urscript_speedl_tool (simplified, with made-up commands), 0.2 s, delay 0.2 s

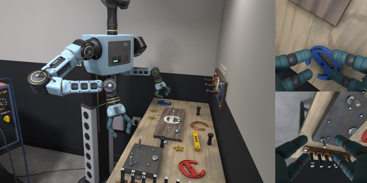R -62 463 823, 26 92 -29, 95 -20 24, 44, tips 19 -30 131, 19 30 131, -19 30 131, -19 -30 131. L 229 527 1522, 38 92 0, -91 38 -17, 26, tips 19 21 109, 19 -21 109, -19 -21 109, -19 21 109. Base. Camera 609, 1 30 95, 100 -3 0

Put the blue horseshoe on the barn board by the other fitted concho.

right: speedl(in_tool([0.000, 0.002, 0.000, 0.00, 0.00, 0.00]), a=5)
right: rq_move(155)
right: set_thumb([0.000, 0.000, 0.000])
right: set_index([0.000, 0.000, 0.000])
right: set_middle([0.000, 0.000, 0.000])
right: set_ring([0.000, 0.000, 0.000])
left: speedl(in_tool([-0.073, -0.038, 0.060, -0.11, -0.39, -1.00]), a=5)
left: rq_move(195)
left: set_thumb([0.000, 0.000, 0.000])
left: set_index([0.000, 0.000, 0.000])
left: set_middle([0.000, 0.000, 0.000])
left: set_ring([0.000, 0.000, 0.000])
set_base([0.000, 0.000, 0.00])
